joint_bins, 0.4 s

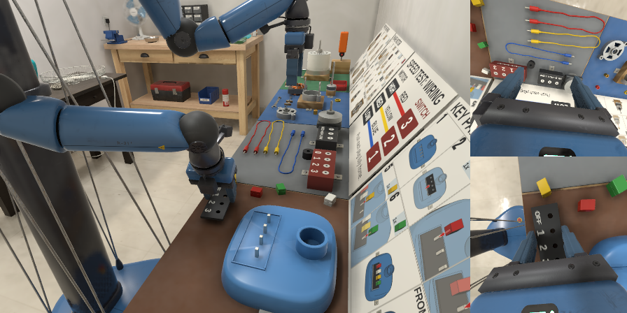R joints -27 3 79 24 -73 107, 394 43 28, -4 41 -91, 100 8 0, 51. L joints 22 20 96 0 -115 -22, 508 387 225, 0 0 -100, 0 100 0, 94. Torso joints 831. Base. Camera 626 -473 443, -30 82 -49, 95 32 -5

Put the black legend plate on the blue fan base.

135 125 162 126 97 135 109 105 118 127 128 128 194 255 128 128 128 128
